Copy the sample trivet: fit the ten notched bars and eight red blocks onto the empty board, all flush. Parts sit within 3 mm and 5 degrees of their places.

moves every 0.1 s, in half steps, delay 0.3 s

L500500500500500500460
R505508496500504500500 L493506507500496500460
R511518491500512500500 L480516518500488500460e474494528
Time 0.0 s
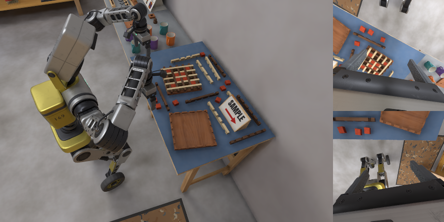C555 R480677388500600500557500418110e459633319 L471670464500600500443500582110e411643492

R519530484500520500500 L467528531498480499462e453486543
R524542475500528500500 L456536540498472499500e439488553
R530552470500534500500 L447544549498466499500e435502560
R534556468500538500500 L443548555498464499500e433514563
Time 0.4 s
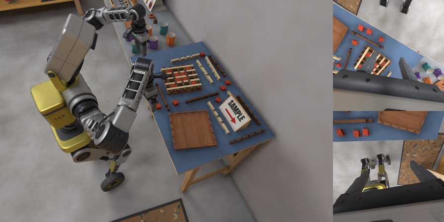C555 R482681386500600500550500414110e460635318 L467673468501600500437501577032e405642497

R533556469500538500500 L440552559498462499500
R531552473500534500500 L440552556498462499500
R527542475498528499500 L440552556498462499500
R521532480498522499500 L439550557500462500500
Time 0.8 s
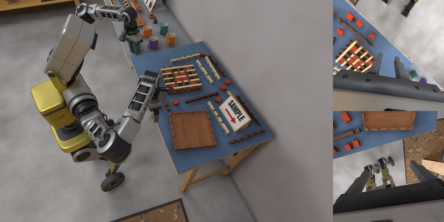C555 R488691380500600500529500404110e461641314 L457682477502600499421502561032e395643507

R513522487500514500500 L439550557500462500500
R506510495500506500500 L440552556498462499500e424528530
L440552556498464499500
L439550557500464500500
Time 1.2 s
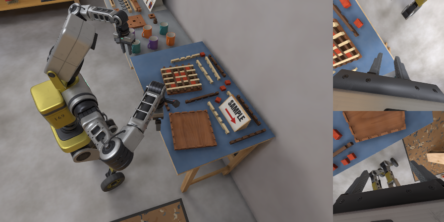C555 R493699375500600500510500400110e462647310 L444693489503600499407503536032e379649518

L439552557500462500500
L442552557501462498500
L440550556501462498500
L439550557501462498500
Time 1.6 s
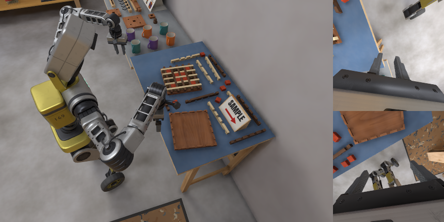C555 R494700375500600500508500400110e463648310 L431704502504600499401504509032e363656524

L439552557500462500500
L440552559500462500500
L444548554501464498500
L447544549501468498500
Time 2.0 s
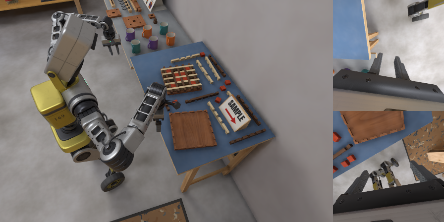C555 R494700375500600500509500400110e463648310 L418715514506600501402506481032e346666526

L456536540501474498500
L465530534500478500500
L478518521502486501500
L490508510
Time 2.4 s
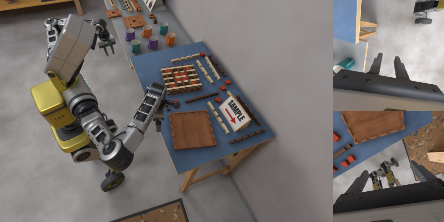C555 R494700375500600500509500400110e463648310 L406725525506600502410507457032e332674523

hold
hold
hold
B501500496
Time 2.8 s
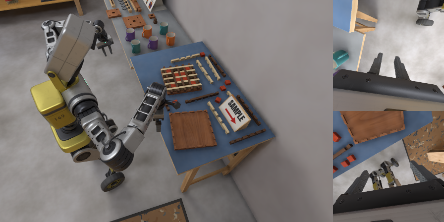C555 R494700375500600500509500400110e463648310 L402729529506600504414507450032e327677522

B505500487
B510500473
R501502498 L503500499 B515499459
B519499448
L504500498 B523499438
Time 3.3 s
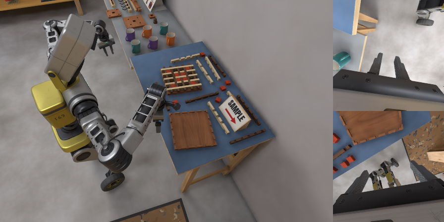C555 R494700373500600500506500400110e462648309 L406729529506600504413507452032e330677523

R500500500 B525499431
B527498426
R499500497500502500500 B528498424
B528498424
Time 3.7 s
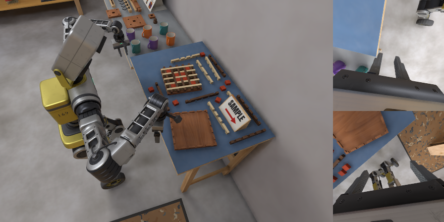C555 R495700359500600500490500401110e454648302 L435729527506600503406507467032e355677533

B527498426
B524498432
R500500500 B521499440
B518499450
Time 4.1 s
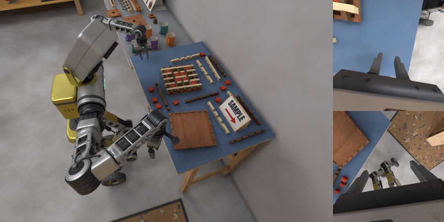C555 R493700340500600500467500406110e440648293 L472729517507600501401507489032e395677541

R501498503 L499500502 B514499461
L499500502 B510500474
B504500488
R501500503500498500500 L496500502 B502500494
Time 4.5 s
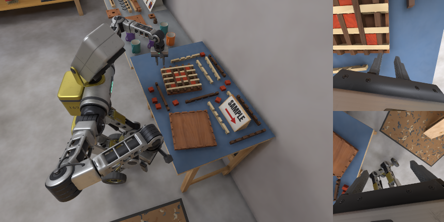C555 R489700326500600500452500413110e428648289 L498729504507600500400507506032e429677540

B502500490
B504500480
R499500497 L503500499 B507500469
B509500460
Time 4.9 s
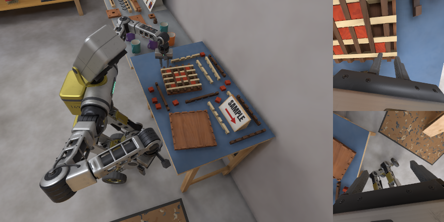C555 R487700323500600500449500414110e425648288 L503729501507600500401507510032e438677539

B511500452
L501500498 B513499444
L501500498 B514499437
B515499432
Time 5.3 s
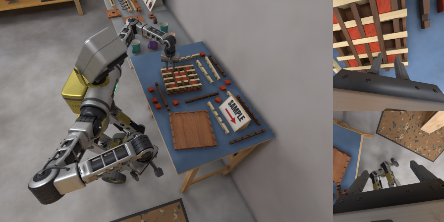C555 R481700315500600500441500419110e417648287 L515729491507600499402507519032e451677536

B516499427
L500500500 B517499423
R498502499 B518499419
B519499418
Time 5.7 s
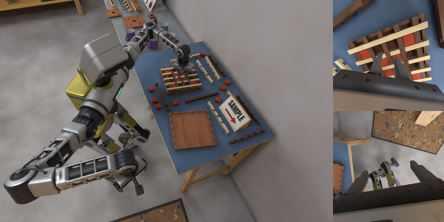C555 R468700303500600500426500432110e400648287 L534729469506600498408507537032e479677526

B519498417
R500500500499502502500 B518498418
B518498419
R500498500500500500500 B517499422
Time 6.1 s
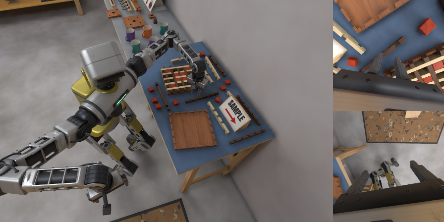C555 R448700291500600500412500452110e379649292 L552729437506600496419507558032e512677506

B516499426
B515499431
B514499437
B513500443
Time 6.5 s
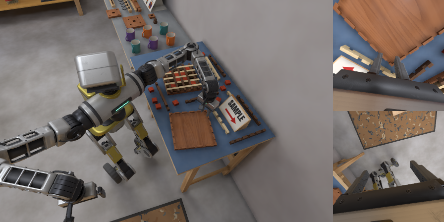C555 R427700284500600500403500474110e359648302 L562729401505600495435507576032e539677477

R502500501 B511500451
B509500459
B507499468
R500500500 L501500503 B505500478
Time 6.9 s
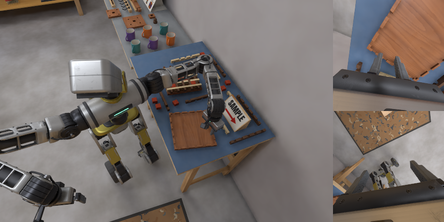C555 R408700283500600500400500494110e343648315 L563729371504600494451507587032e558677446

B503500487
R503500499 L501500503
hold
hold
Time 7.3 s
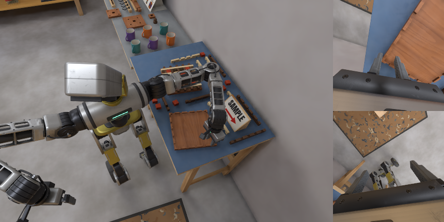C555 R401700283500600500400500501110e339648320 L563729360503600494458507590032e562677436

hold
hold
L512496511500492500500
L525490524500484500500
L537484538498478499500
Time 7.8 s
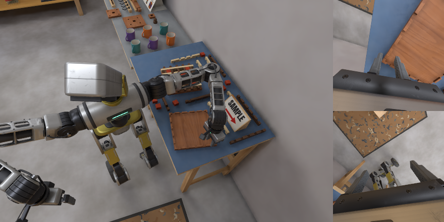C555 R401700283500600500400500501110e339648320 L562729360503600494458507590032e562677435

L546482546498472499500
L554478552498466499500
L559476555500464500500
L560476558500462500500
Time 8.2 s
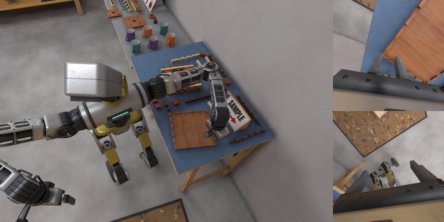C555 R401700283500600500400500501110e339648320 L567727364504600494449508586032e561679440

L561476559499462497500
L561476559499462497500
L561474559499464497500
L560476558499464497500
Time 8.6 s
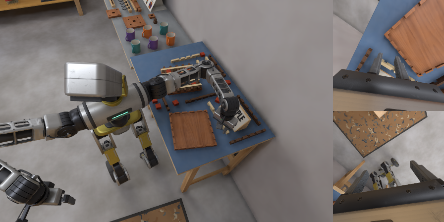C555 R401700283500600500400500501110e339648320 L579722376506600494429508570032e557682447

L560476558501462498500
L561476559501462498500e497506501
L561476559499462497500e501506498
L560476558499462497500
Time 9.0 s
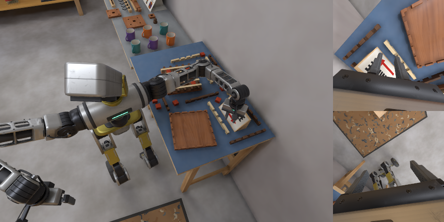C555 R401700283500600500400500501110e339648320 L592716389509599495413510548032e554684451

L560476558501462498500
L560476558501464498500
L561480559499464497500
L561486559501462496500
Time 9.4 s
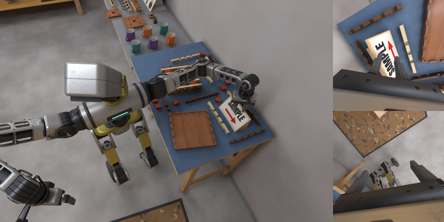C555 R401700283500600500400500501110e339648320 L605711401511599497403511521032e554685452

L560498558502462497500
L561518556502464497500
L559540555502464497500
L549566546502470497500
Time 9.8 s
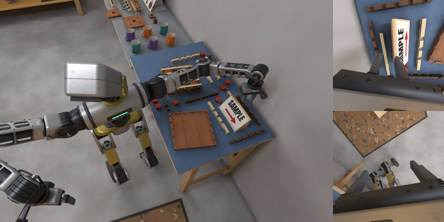C555 R401700283500600500400500501110e339648320 L618707414512599500401512493032e556682449

L535582534501480498500
L520584521499488497500
L509576508
L502560501
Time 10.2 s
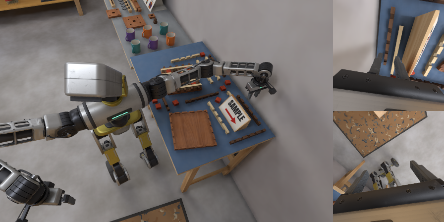C555 R401700283500600500400500501110e339648320 L630715425512599504406513469032e558681446

L501542498500500500500
L500522500
L500508500
hold
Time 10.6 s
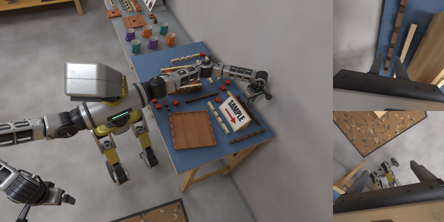C555 R401700283500600500400500501110e339648320 L632731428513599505408514464032e557682448

hold
L500518500
L497536501
L499540502
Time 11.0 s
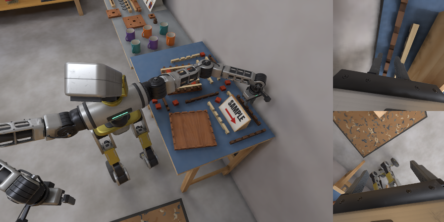C555 R401700283500600500400500501110e339648320 L632734428513599505408514464032e557682448

L499532502
L500518500
hold
hold
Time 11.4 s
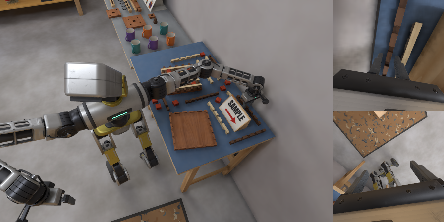C555 R401700283500600500400500501110e339648320 L632740428513599505408514464032e557683448

L500500500
L500500500500500500468
hold
hold
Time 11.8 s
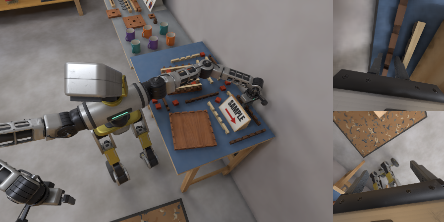C555 R401700283500600500400500501110e339648320 L632742428513599505408514464032e557683448

hold
L500498500
L500480500
L500458500
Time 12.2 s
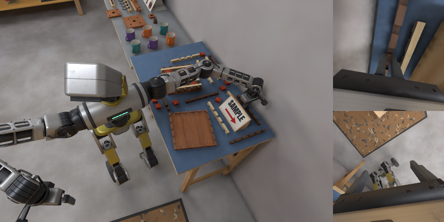C555 R401700283500600500400500501110e339648320 L632742428513599505408514464013e557683448

L498434499
L498416499
L491402496
L481400489499502502500
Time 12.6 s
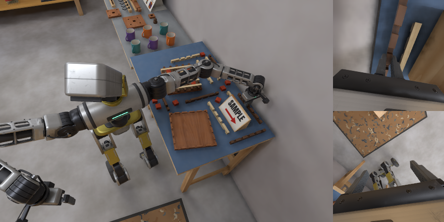C555 R401700283500600500400500501110e339648320 L632734428513599505408514464013e557682448

L459410479498506506500
L435428468499508509500
L415462458498508511500
Re500500500 L405496452495510514500e479522531
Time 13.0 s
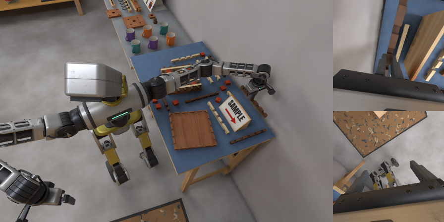C555 R401700283500600500400500501110e339648320 L629716427512599504407513464013e557681448

L400522451496512517500
L401536449494512515500
L402544452497510515500e473504535
L402546452497510515500e475488534
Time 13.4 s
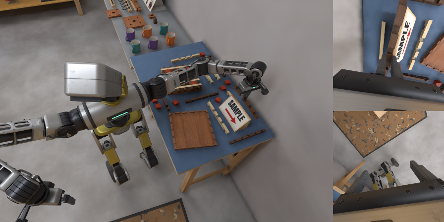C555 R401700283500600500400500501110e339648320 L611709418505600501404505471013e554683452

L402546452497510515500e475490529
L403546453495510514500
L405546454495510514500
L410548458497510515500
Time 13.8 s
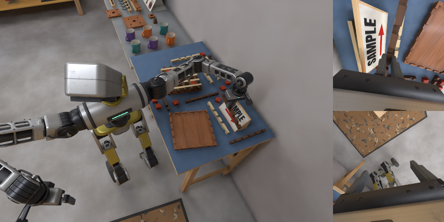C555 R401700283500600500400500501110e339648320 L591718408496600500402496478013e549685459

L424544462498508513500
L440542471498506511500
L458538481498504506500
L474530489499502504500
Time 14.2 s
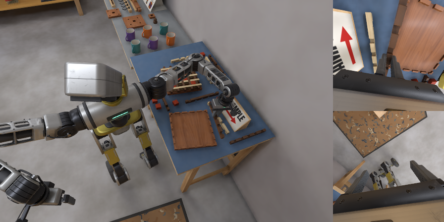C555 R401700283500600500400500501110e339648320 L572727399487599499402487486013e546684462

L489518495
L497506498
hold
hold
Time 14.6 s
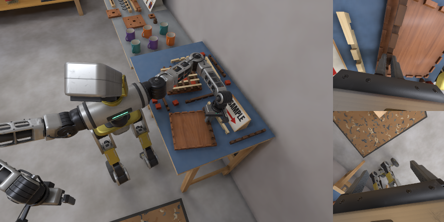C555 R401700283500600500400500501110e339648320 L565734395483599498402483488013e546683462

L500502500
L500508500499500502500
L499512502
L499510502
L500508500
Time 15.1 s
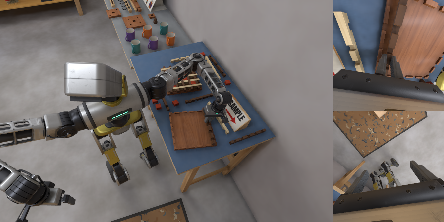C555 R401700283500600500400500501110e339648320 L564735395483599498402483488013e546683462

L503508499499500497500
L506506502501500496500
L507506500500500493500e497508501
L504506501501500491500
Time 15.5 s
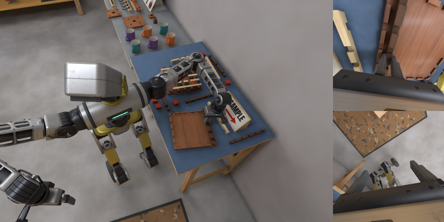C555 R401700283500600500400500501110e339648320 L564737395482598498402482488013e546683463

L503502499501500488500
L500504500502500487500
L500504500500500486500
L497504501500500486500
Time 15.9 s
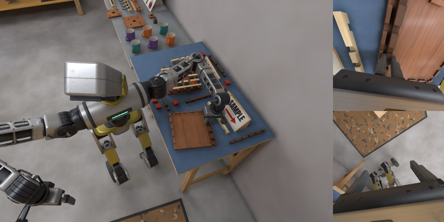C555 R401700283500600500400500501110e339647320 L565738395487599499401487488013e545684463

L497504501501500488500
L497506501
hold
L498506499500500500500
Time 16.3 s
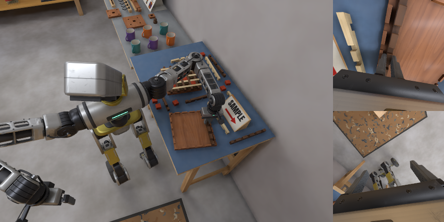C555 R401700283500600500400500501110e339647320 L565738395498600500401498488013e544684464

hold
hold
L500500500500500500500
hold
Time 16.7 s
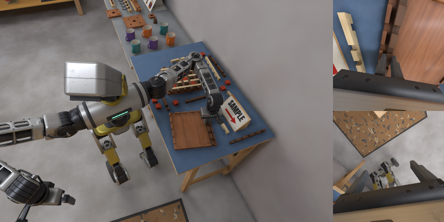C555 R401700283500600500400500501110e339647320 L565739395500600500401500488013e544684464

hold
hold
L500500500500500500519
hold
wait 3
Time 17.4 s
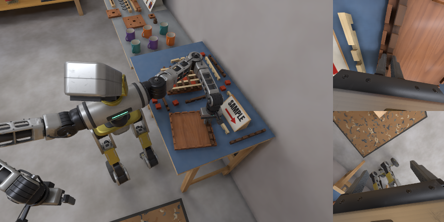C555 R401700283500600500400500501110e339647320 L565738395501600500401501488017e544684464

L501488498499502502500
L504472498501504503500
L515454493501510503500
L528440488499520504500
L540444484499530504500
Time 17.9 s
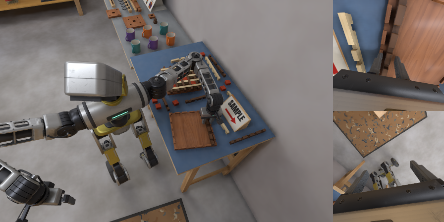C555 R401700283500600500400500501110e339647320 L565737395500600500401500489032e544684464

L548456480499536504500
L551468479502538504500
L552476477502538504500
L551482479502538504500
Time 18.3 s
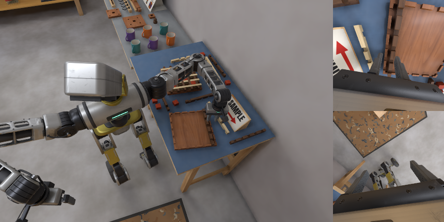C555 R401700283500600500400500501110e339647320 L570727393497600500400498502032e548683460

L551486479502538504500
L551490479502538504500
L551492479501536503500
L552494480501536503500
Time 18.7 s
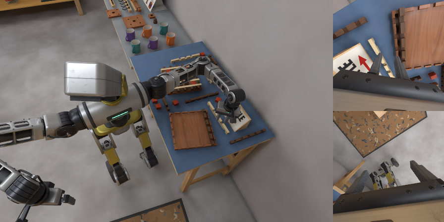C555 R401700283500600500400500501110e339647320 L581721388494600502405494530032e555681451

L552496480503538502500
L552500477503538502500
L551502479503538502500
L552506480503538502500
